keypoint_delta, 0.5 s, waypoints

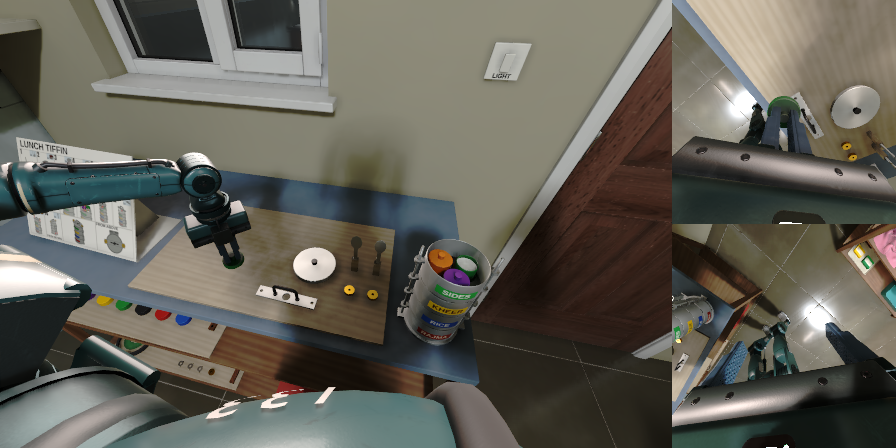R 448 236 0, -1 100 0, 62 1 -78, 110. L -234 458 391, 0 100 0, 87 -1 49, 11. Base. Head 23 43. Camera 616, 0 68 73, 100 0 0

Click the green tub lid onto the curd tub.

L511379499491499492510499504 E499500
